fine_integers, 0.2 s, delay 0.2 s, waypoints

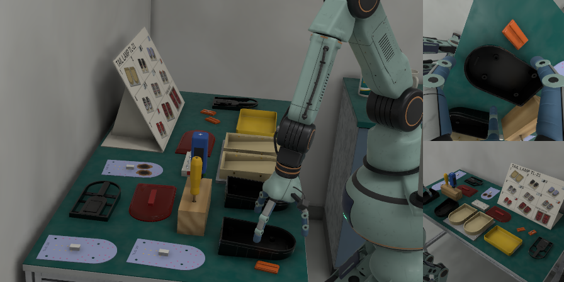R 274 261 68, 11 1 -99, 99 2 11, 142, tips 0 -79 146, 68 39 147, -68 39 147. Base. Camera 341 1593 871, 7 -91 -40, -99 -10 6
27436,26131,6789,21422,21916,1231,14175,0,-7929,14648,6813,3933,14656,-6812,3935,14656,0,0,0

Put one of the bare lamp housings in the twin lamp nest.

27755,26166,4003,21547,21725,1309,14114,0,-7921,14652,6844,3947,14645,-6847,3946,14644,2,-37,4
